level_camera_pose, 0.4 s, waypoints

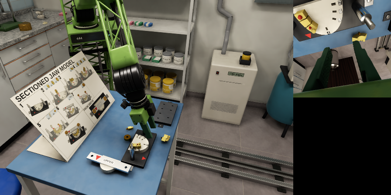R 17 572 587, 30 95 -5, 29 -4 96, 43. Base. Camera 1513, 0 57 82, 100 1 0
R504643397530595495529496596043 B500500500

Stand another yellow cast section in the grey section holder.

R511644400501600503533497594050
